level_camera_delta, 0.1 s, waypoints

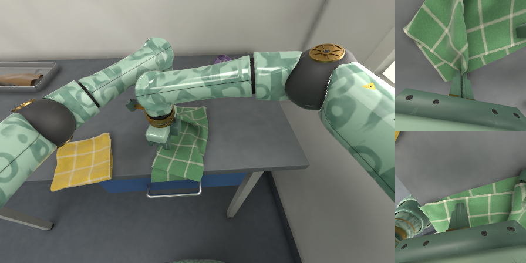R -89 449 297, -1 100 0, 19 0 98, 0. L -100 449 439, 0 100 0, -74 0 -67, 2. Base. Head 0 52. Camera 1323, 0 79 62, 100 0 0

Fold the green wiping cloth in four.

R496500486500493500500 L500503501500501500498 B500500500 E504500
